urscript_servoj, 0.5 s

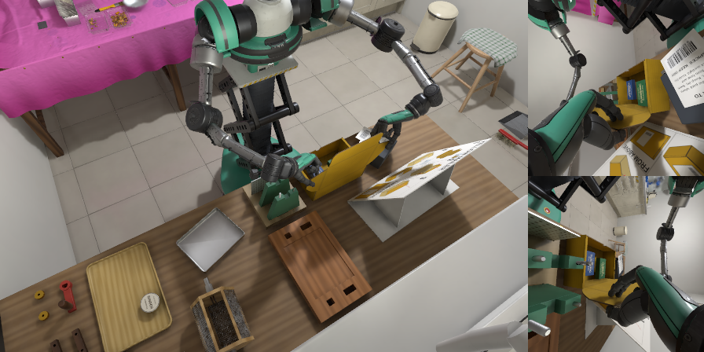R joints 54 31 -33 72 98 -88 -125, 571 -130 989, 48 46 -75, -70 72 0, 19, tips 15 27 124, 24 57 126, 7 64 125, -10 41 66, -21 39 60. L joints 71 45 -65 68 125 -79 -136, 570 168 987, 47 -48 -74, 72 70 0, 18, tips 15 -28 124, 24 -58 126, 6 -64 125, -10 -40 66, -22 -39 60. Torso joints 300. Base. Camera 969 -570 1883, -46 29 -84, 49 87 3
servoj([0.9476, 0.5486, -0.5751, 1.2553, 1.7030, -1.5424, -2.1828]) # right
rq_move(205) # right
set_thumb([0.015, 0.027, 0.124]) # right
set_index([0.024, 0.057, 0.126]) # right
set_middle([0.007, 0.064, 0.125]) # right
set_ring([-0.010, 0.041, 0.066]) # right
set_little([-0.021, 0.039, 0.060]) # right
servoj([1.2398, 0.7853, -1.1393, 1.1847, 2.1802, -1.3725, -2.3783]) # left
rq_move(206) # left
set_thumb([0.015, -0.028, 0.124]) # left
set_index([0.024, -0.058, 0.126]) # left
set_middle([0.006, -0.064, 0.125]) # left
set_ring([-0.010, -0.040, 0.066]) # left
set_little([-0.022, -0.039, 0.060]) # left
set_torso([0.300])
set_base([0.000, 0.000, 0.0000])

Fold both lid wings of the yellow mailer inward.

rq_move(224) # right
set_thumb([0.015, 0.031, 0.124]) # right
set_index([0.024, 0.051, 0.125]) # right
set_middle([0.007, 0.062, 0.125]) # right
set_ring([-0.010, 0.040, 0.066]) # right
rq_move(231) # left
set_thumb([0.015, -0.032, 0.124]) # left
set_index([0.023, -0.051, 0.125]) # left
set_middle([0.006, -0.063, 0.125]) # left
set_ring([-0.010, -0.040, 0.065]) # left
set_little([-0.021, -0.039, 0.060]) # left
set_base([0.000, 0.000, 0.0001])
